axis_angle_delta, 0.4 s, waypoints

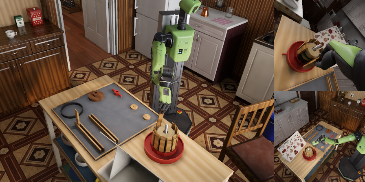R 689 -352 197, 1 -23 -97, 99 -16 5, 0, tips 15 36 124, 16 56 125, 7 45 63, -10 43 56. Base. Camera 1647 -773 1093, -77 22 -59, 25 97 3

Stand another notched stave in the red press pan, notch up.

position: 0.0 -0.3 -0.1; rotation: 0.83 0.31 -0.47 0.1; thumb: 0.1 1.1 -0.3; index: 0.2 -1.2 -0.4; middle: 0.0 0.0 0.0; ring: 0.0 -0.1 0.1
base: -0.7 0.0 1.4
